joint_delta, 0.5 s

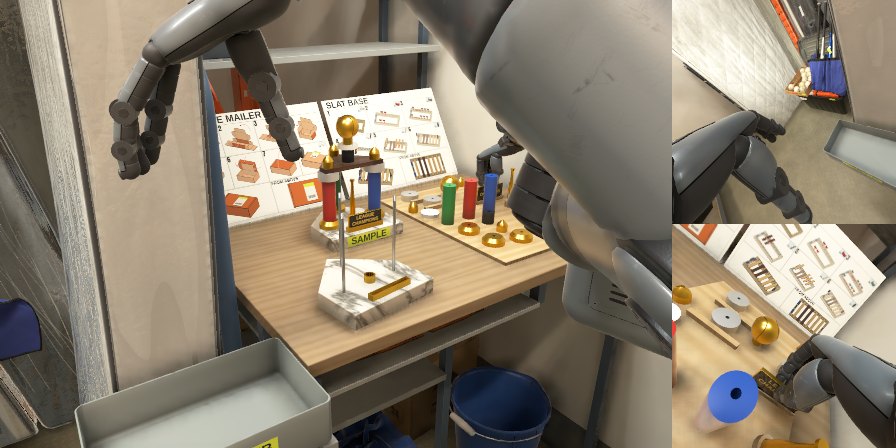R joints 29 41 12 67 34 -69 -3, 640 -576 55, 0 0 -100, 98 -22 0, 1, tips 16 38 124, 24 55 125, 6 55 125, -13 55 121. L joints 100 147 -60 124 -84 100 -132, 292 441 408, 0 -1 -100, -64 -77 1, 96, tips 17 13 122, 29 -106 123, 6 -107 125, -18 -107 121. Torso joints 605. Base. Camera -77 650 509, 68 -62 -38, -68 -73 -3

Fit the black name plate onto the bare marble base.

R511513510644492362568499t503519493i499490496m500492496r500498499
